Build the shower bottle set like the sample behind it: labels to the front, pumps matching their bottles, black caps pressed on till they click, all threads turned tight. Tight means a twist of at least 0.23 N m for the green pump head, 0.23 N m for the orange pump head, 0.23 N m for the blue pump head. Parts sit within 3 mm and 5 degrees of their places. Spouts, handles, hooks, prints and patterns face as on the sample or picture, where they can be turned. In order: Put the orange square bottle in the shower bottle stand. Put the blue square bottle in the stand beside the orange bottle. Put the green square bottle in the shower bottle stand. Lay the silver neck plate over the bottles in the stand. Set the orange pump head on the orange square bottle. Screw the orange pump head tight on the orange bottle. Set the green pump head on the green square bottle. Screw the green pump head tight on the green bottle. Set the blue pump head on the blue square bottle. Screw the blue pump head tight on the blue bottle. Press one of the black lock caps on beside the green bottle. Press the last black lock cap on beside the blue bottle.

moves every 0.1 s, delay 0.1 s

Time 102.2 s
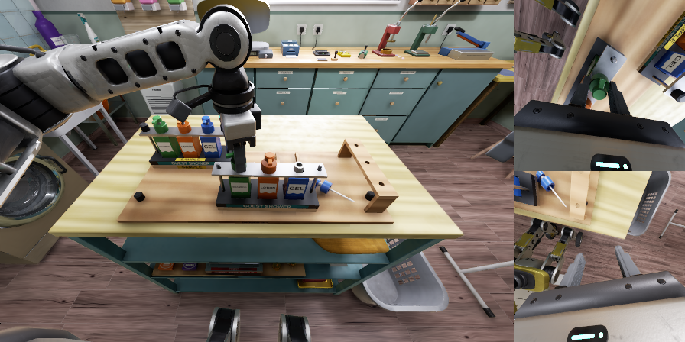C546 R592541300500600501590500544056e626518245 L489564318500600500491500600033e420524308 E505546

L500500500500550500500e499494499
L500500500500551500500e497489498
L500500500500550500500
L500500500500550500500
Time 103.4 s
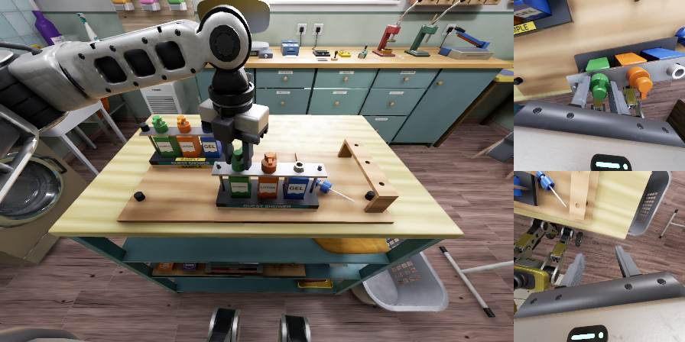C546 R592541300500600501590500544056e626518245 L489564318500600500582500443033e419523307 E505546

L500499500500519500523
L500499500500508500500
hold
hold
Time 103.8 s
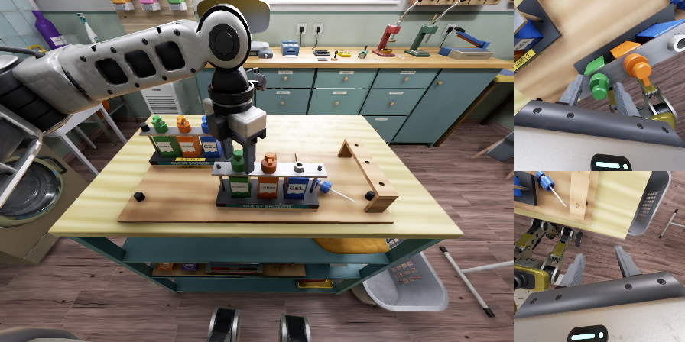C546 R592541300500600501590500544056e626518245 L489564318500600500571500430056e419524308 E505546

L500501500500496500500
L500500500500478500500e499494499
L500500500500459500500
L500500500500451500500
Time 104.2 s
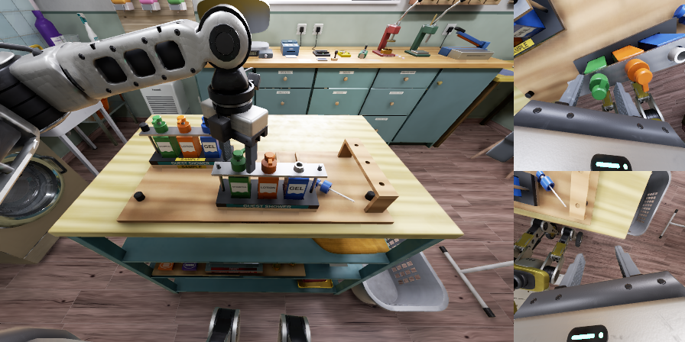C546 R592541300500600501590500544056e626518245 L489564318500600500590500456056e419522307 E505546

L499501500500449500500
L499500500500449500500e500494499
L500500500500449500500
L501499500500448500500
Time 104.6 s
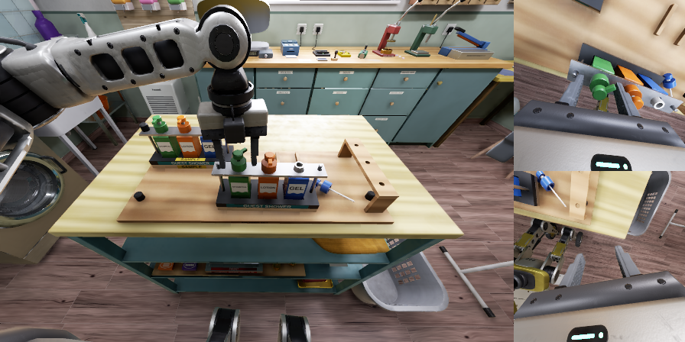C546 R592541300500600500590500544056e626518245 L489564318500600500598500521056e419521307 E505546

L500500500500448500500
L500500500500449500500e500494499
L500500500500449500500
L500500500500449500500
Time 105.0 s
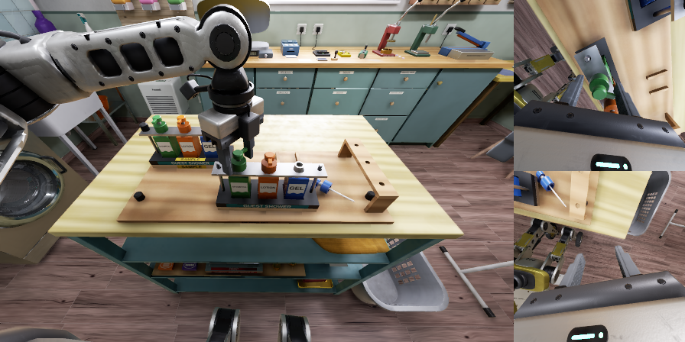C546 R592541300500600500590500544056e626518245 L489564318500600500554500584056e419519307 E505546

L500500500500449500500e500494499
L500500500500449500500
L500500500500449500500
L500500500500449500500e498493498
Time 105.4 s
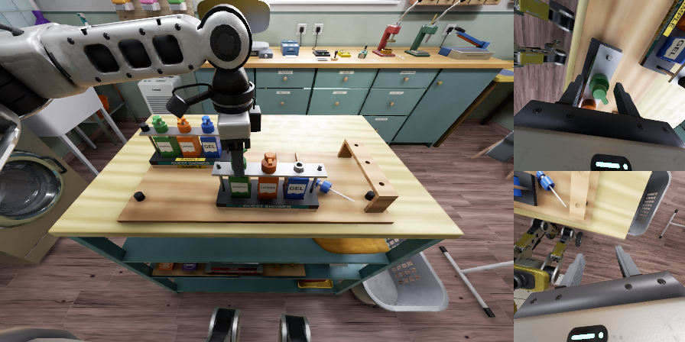C546 R592541300500600501590500544056e626518245 L489564318500600500471500596056e419517306 E505546

L500500500500451500500
L500500500500465500500
L500500500500481499500
hold
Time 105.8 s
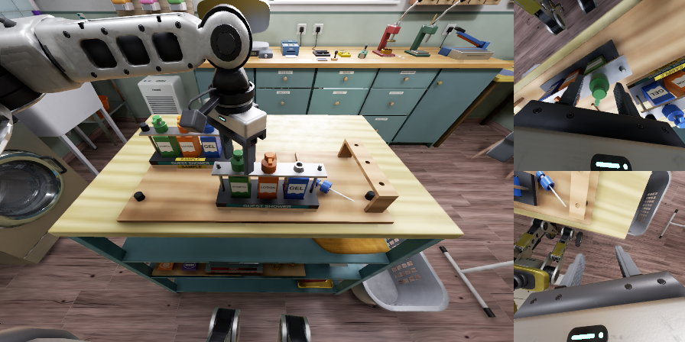C546 R592541300500600500590500544056e626518245 L489564318500600500426500567056e418515306 E505546

L500500500500498500500
hold
L500500500500500500473
hold
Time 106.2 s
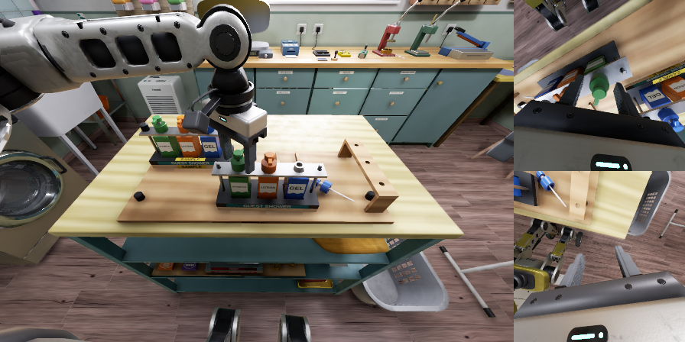C546 R592541300500600501590500544056e626518245 L489564318500600500425500566038e418515306 E505546

hold
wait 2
L500500500500501500495
hold
hold
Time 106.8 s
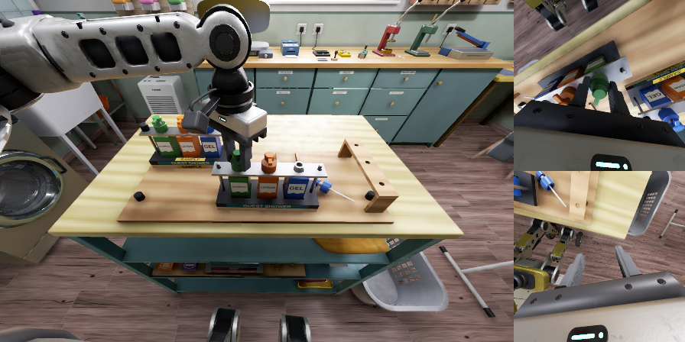C546 R592541300500600501590500544056e626518245 L489564318500600500425500567033e418515306 E505546

L500500500500521500490
L500500500500542500500e501503501
L500500500500549500500
L500500500500550500500
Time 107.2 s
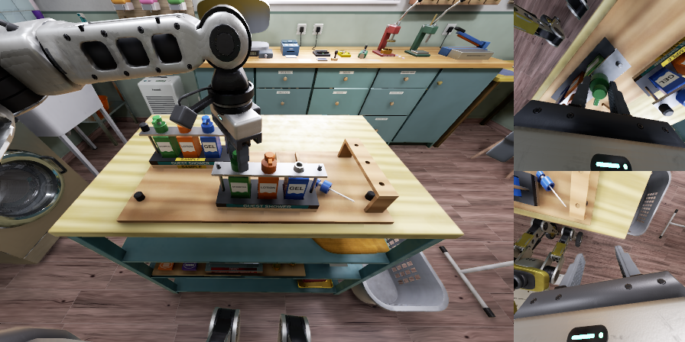C546 R592541300500600501590500544056e626518245 L489565318500600500466500594033e418516306 E505546

L500500500500551500500
L500500500500550500500e502503501
L500500500500550500500
L500500500500550500500
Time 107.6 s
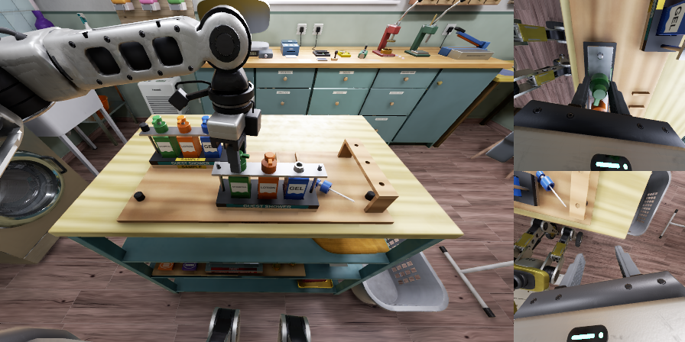C546 R592541300500600501590500544056e626518245 L489565318500600500540500591033e419518307 E505546

L500500501500550500500
L500500501500551500500e502503501
L500500501500551500500
L500500500501550500500
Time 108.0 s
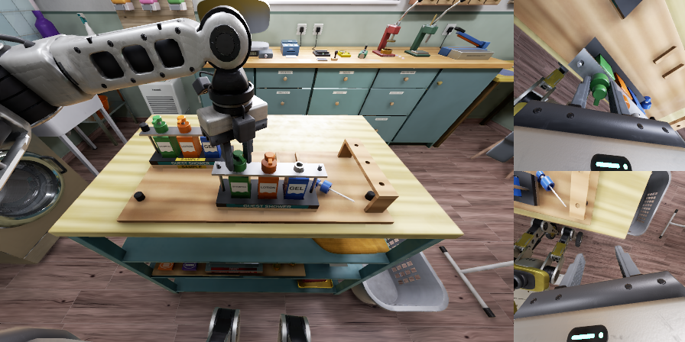C546 R592541300500600501590500544056e626518245 L489565318500600499593500538033e419521307 E505546

L500500500501550500500
L500500501501550500500e499502500
L500500501500550500500
L500500501500550500500
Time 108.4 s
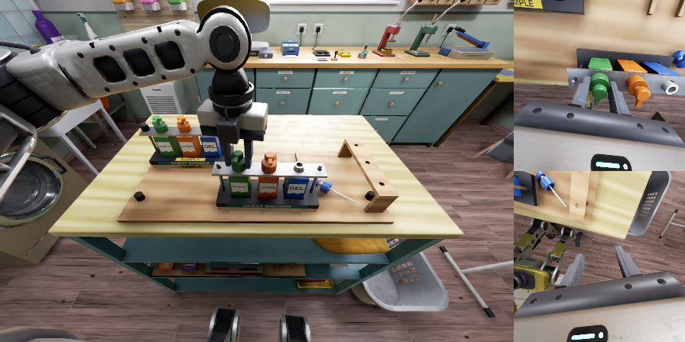C546 R592541300500600501590500544056e626518245 L489565318500600499593500464033e419523307 E505546

L500500501501551500500
L500500500501548500500e499502500
L500500501501534500500
L500500501500519500523
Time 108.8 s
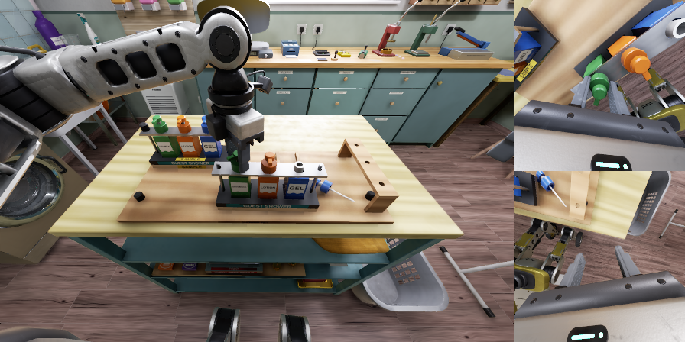C546 R592541300500600501590500544056e626518245 L489565318500600500552500414033e419524308 E505546

L500500501500508500500
hold
hold
L500500499500496500500
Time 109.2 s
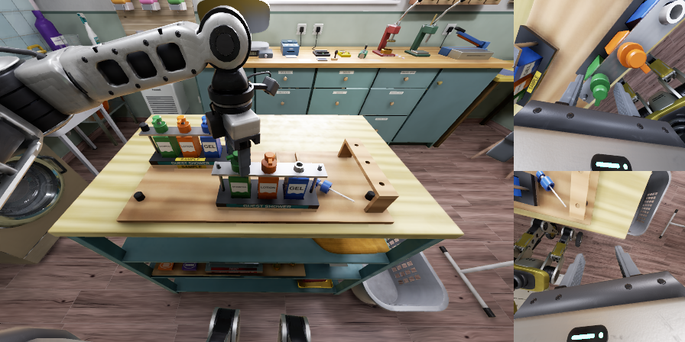C546 R592541300500600501590500544056e626518245 L489565318500600500545500411056e419524308 E505546

L500500499500477500500
L500500500500457500500
L500500500500448500500e499494499
L500500500500446500500
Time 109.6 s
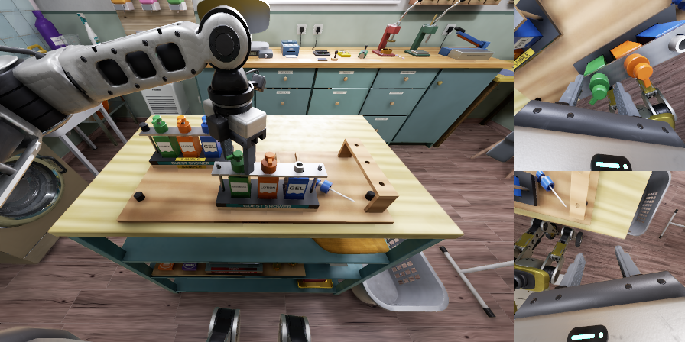C546 R592541300500600501590500544056e626518245 L489565318500600500579500438056e419524307 E505546

L500500500501446500500
L500500500500447500500
L500500500500446500500e499494499
L500500501500446500500
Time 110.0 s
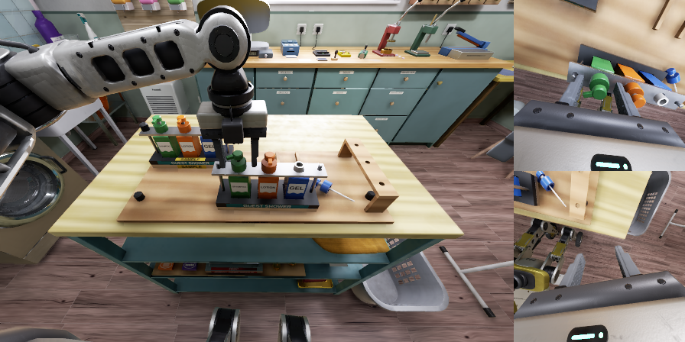C546 R592541300500600500590500544056e626518245 L489565318500600500599500515056e419522307 E505546

L500500500500446500500
L500500500500446500500e500494499
L500500500500447500500
L500499500500447500500
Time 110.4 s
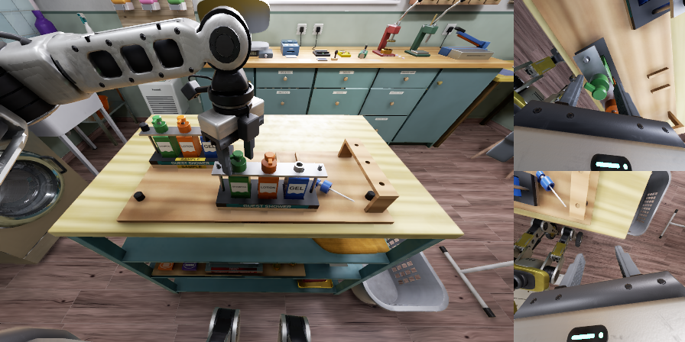C546 R592541300500600500590500544056e626518245 L489565318500600500549500587056e419519307 E505546

L500500500499446500500e500493499
L500500500500446500500
L500500500500446500500
L500500500500446500500
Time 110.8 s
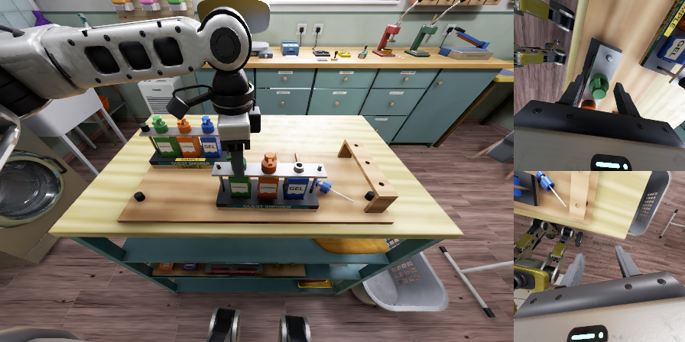C546 R592541300500600501590500544056e626518245 L489565318500600500470500595056e418517306 E505546

L500500500500446500500e499493498
L500500500500446500500
L500500500500447500500
L500500500500447500500e500492498
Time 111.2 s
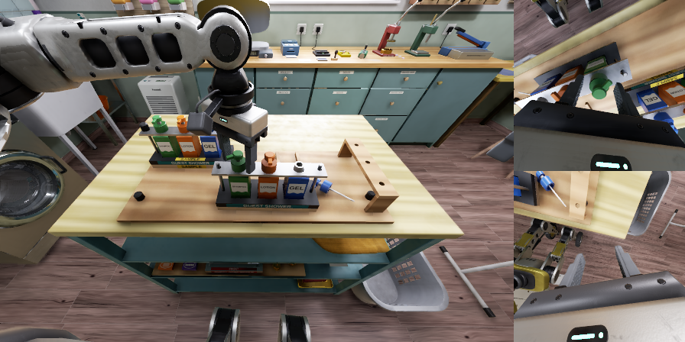C546 R592541300500600500590500544056e626518245 L489565318500600500415500552056e418514306 E505546

L500500500500446500500
L500499500500446500500
L500500500500446500500
L500500500500446500500e500492498
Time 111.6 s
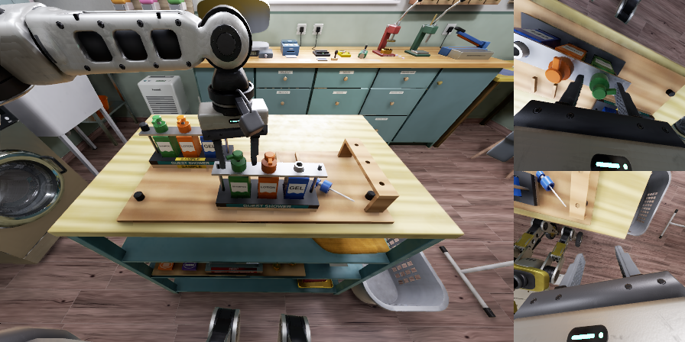C546 R592540300500600501590500544056e626518245 L489564318500600500407500464056e419511305 E505546

L500500500500446500500
L500500500500447500500
L500500500500447500500e500490497
L500500500501449500500
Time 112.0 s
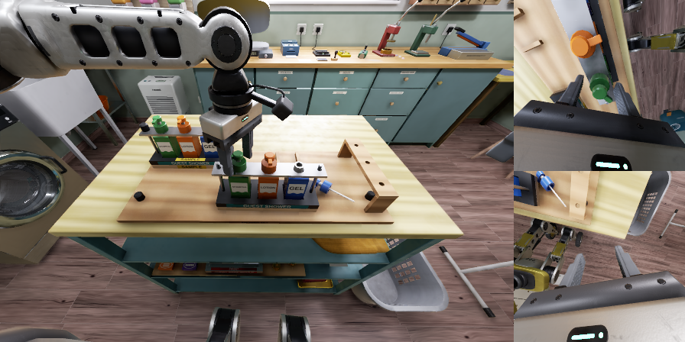C546 R592541300500600500590500544056e626518245 L489565318500600500462499408056e419507304 E505546

L500500500501464500500
L500500500500481500500
L500500500500492500500
hold
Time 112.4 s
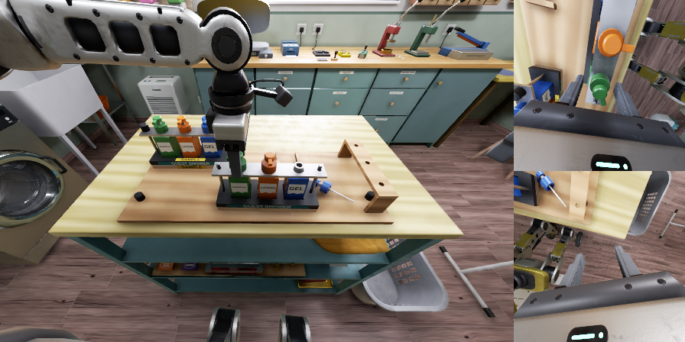C546 R592541300500600500590500544056e626518245 L489565318500600500498500400056e419506303 E505546

hold
L500500500500500500473
hold
hold
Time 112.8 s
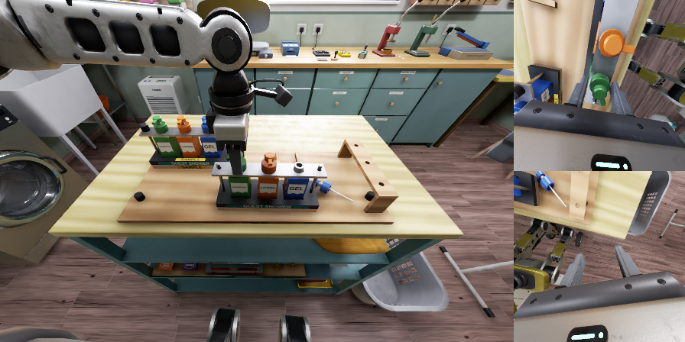C546 R592541300500600501590500544056e626518245 L489565318500600500498500400033e419506303 E505546

hold
hold
L500500500500500500495
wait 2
L500500500499522500490
L500500500499544500500
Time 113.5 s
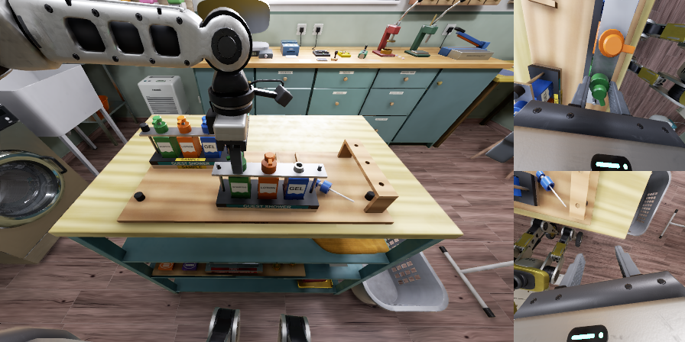C546 R592541300500600501590500544056e626518245 L489565318500600501494501400033e419506303 E505546

L500500500499552500500e499507502
L500501500500552500500
L500501500500552500500
L500501500500552500500
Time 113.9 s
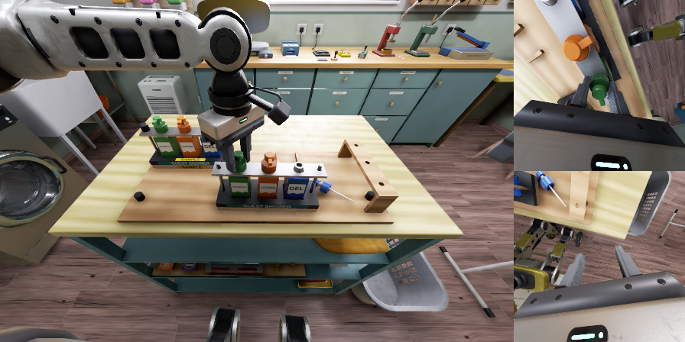C546 R592541300500600501590500544056e626518245 L489565318500600501419501441033e418510304 E505546

L500501500499552501500e501505502
L500501500500552501500
L500501500500553501500
L500501500500553501500
